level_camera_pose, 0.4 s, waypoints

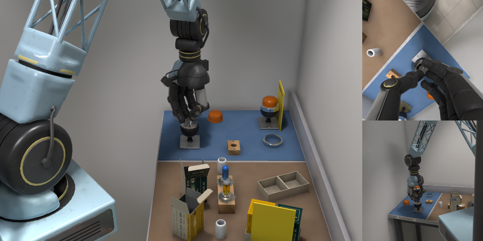R 14 701 1215, 1 100 0, -65 0 76, 3, tips 0 -9 173, 30 6 177, 0 17 179, -30 6 177. Camera 803, -1 51 86, 100 2 0
R504675554501600500435500576003t500500500i500500500m500500500r500500500

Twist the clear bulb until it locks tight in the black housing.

R503680553500600500469500595000t500501501m500491498
